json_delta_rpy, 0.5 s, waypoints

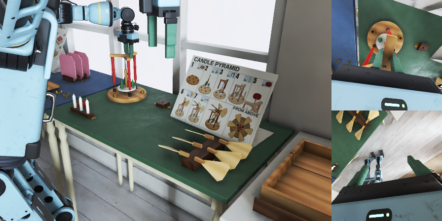R 352 -320 456, 0 0 -100, 0 -100 0, 110. L 485 563 216, 1 0 -100, 50 -86 0, 21. Base. Camera 117 -992 613, 32 86 -41, 94 -34 0

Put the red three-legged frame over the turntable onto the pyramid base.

{"right": {"position": {"x": 0.0, "y": 0.3, "z": 0.7}}, "left": {"position": {"x": -0.5, "y": -0.7, "z": -4.8}, "rotation": {"roll": 0.0, "pitch": 0.0, "yaw": 0.2}, "grip": 0.00}, "base": {"forward": -0.5, "left": -0.5, "turn_left": 0.0}}
